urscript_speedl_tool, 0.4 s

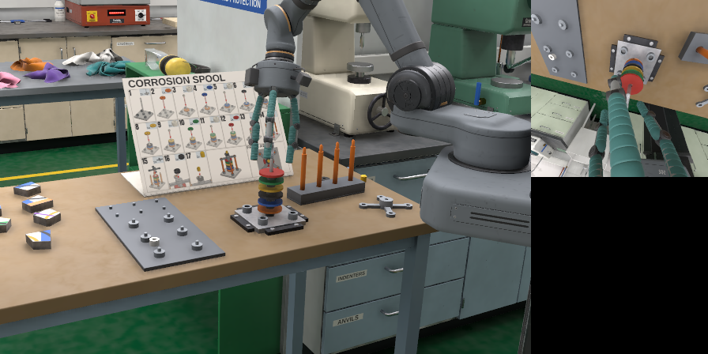R 25 441 1443, -7 92 -38, 16 38 91, 75. Camera 1401, 1 32 95, 100 -3 0

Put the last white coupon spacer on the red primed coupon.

speedl(in_tool([0.060, -0.106, -0.103, -0.16, -0.08, -0.40]), a=5)
rq_move(105)
